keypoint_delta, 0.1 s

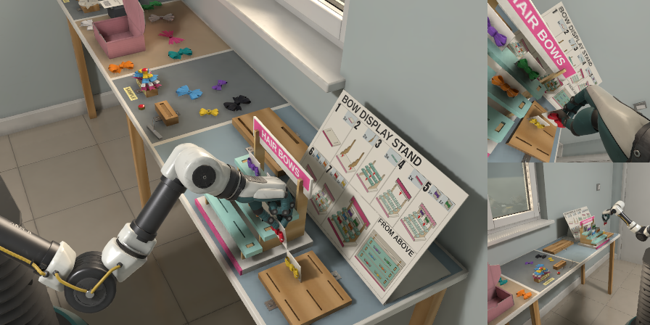R 73 796 760, 36 92 -19, 86 -24 45, 0, tips 15 40 124, 24 52 125, 6 52 125, -10 42 56, -22 42 51. Base. Camera 1735, 0 64 77, 100 0 0

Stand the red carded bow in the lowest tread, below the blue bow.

R454499534501500500501500500t501509497i499496499m499495497r500500500l500500500 B500500500
